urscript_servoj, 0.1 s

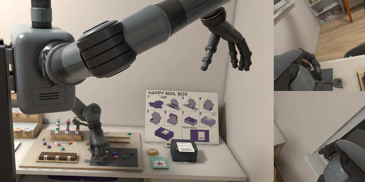R joints 6 106 18 101 -80 75 -162, 498 -346 607, 0 0 -100, 100 0 0, 96, tips 17 -13 122, 29 106 123, 6 107 125, -18 107 121. L joints -2 64 -47 87 -72 41 81, 311 259 37, -5 2 -100, -13 99 3, 6, tips 18 -31 108, 25 -62 109, 6 -44 75, -13 -40 66. Torso joints 832. Base. Camera -92 -1062 782, 40 87 -28, 91 -40 5
servoj([0.1127, 1.8486, 0.3195, 1.7696, -1.3943, 1.3039, -2.8206]) # right
rq_move(0) # right
set_thumb([0.017, -0.013, 0.122]) # right
set_index([0.029, 0.106, 0.123]) # right
set_middle([0.006, 0.107, 0.125]) # right
set_ring([-0.018, 0.107, 0.121]) # right
servoj([-0.0370, 1.1160, -0.8158, 1.5243, -1.2649, 0.7239, 1.4220]) # left
rq_move(240) # left
set_thumb([0.018, -0.031, 0.108]) # left
set_index([0.025, -0.062, 0.109]) # left
set_middle([0.006, -0.044, 0.075]) # left
set_ring([-0.013, -0.040, 0.066]) # left
set_torso([0.832])
set_base([0.000, 0.000, 0.0000])

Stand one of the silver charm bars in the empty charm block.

servoj([0.1125, 1.8517, 0.3169, 1.7684, -1.3916, 1.3011, -2.8214]) # right
servoj([-0.0293, 1.1178, -0.8214, 1.5255, -1.2719, 0.7246, 1.4386]) # left
set_ring([-0.013, -0.041, 0.067]) # left
set_base([0.000, 0.000, 0.0003])
